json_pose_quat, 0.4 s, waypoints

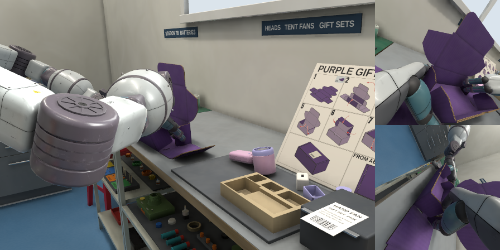R 758 -102 38, 60 -1 -80, 2 100 0, 0, tips 22 47 153, 30 65 154, 5 66 153. L 724 81 19, 1 -88 -47, -100 2 -6, 119, tips 20 45 130, 30 -150 140, 6 -150 142. Base. Camera 283 -1086 368, 44 86 -26, 88 -47 -6
{"right": {"position": [0.758, -0.102, 0.038], "rotation": [0.316, 0.011, 0.949, -0.001], "gripper": 0.000, "thumb": [0.022, 0.047, 0.153], "index": [0.030, 0.065, 0.154], "middle": [0.005, 0.066, 0.153]}, "left": {"position": [0.724, 0.081, 0.019], "rotation": [0.348, 0.590, -0.622, 0.379], "gripper": 0.119, "thumb": [0.020, 0.045, 0.130], "index": [0.030, -0.150, 0.140], "middle": [0.006, -0.150, 0.142]}, "base": [0.000, 0.000, 0.000]}

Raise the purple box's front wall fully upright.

{"right": {"position": [0.757, -0.101, 0.031], "rotation": [0.315, 0.010, 0.949, -0.002], "thumb": [0.026, 0.064, 0.147], "index": [0.029, 0.051, 0.149], "middle": [0.006, 0.065, 0.153]}, "left": {"position": [0.729, 0.081, 0.021], "rotation": [0.349, 0.600, -0.613, 0.378], "thumb": [0.021, 0.044, 0.130], "index": [0.030, -0.149, 0.140], "middle": [0.006, -0.131, 0.153]}}
